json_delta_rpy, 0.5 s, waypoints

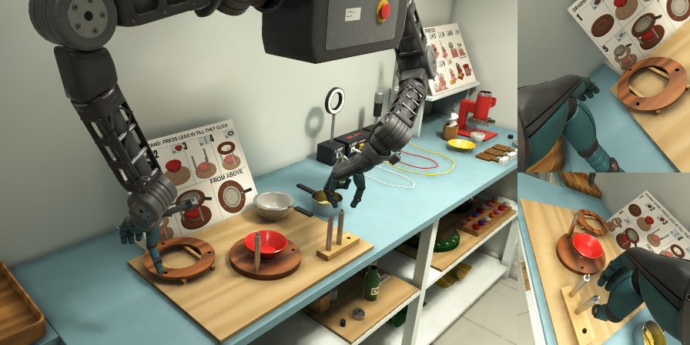R -33 -69 940, 0 1 -100, 77 64 0, 32, tips 15 23 124, 23 70 126, 6 71 125, -10 40 66. L 123 434 920, 0 0 -100, -98 18 0, 96, tips 15 26 115, 21 -120 115, 4 -120 117, -13 -121 113. Base. Camera -708 892 1538, 66 -63 -41, -69 -73 2

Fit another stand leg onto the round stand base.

{"right": {"position": {"x": 0.2, "y": 1.6, "z": -95.1}, "thumb": {"thumb_x": 0.3, "thumb_y": -0.4, "thumb_z": 0.0}, "middle": {"middle_x": 0.0, "middle_y": 0.8, "middle_z": 0.2}, "ring": {"ring_x": 0.0, "ring_y": 0.0, "ring_z": -0.5}}, "left": {"position": {"x": -0.1, "y": 0.0, "z": 0.0}, "thumb": {"thumb_x": -0.4, "thumb_y": 0.6, "thumb_z": -0.6}, "index": {"index_x": 0.1, "index_y": 0.0, "index_z": -0.2}, "middle": {"middle_x": 0.1, "middle_y": 0.4, "middle_z": 0.5}, "ring": {"ring_x": -0.1, "ring_y": 0.6, "ring_z": 0.3}}}
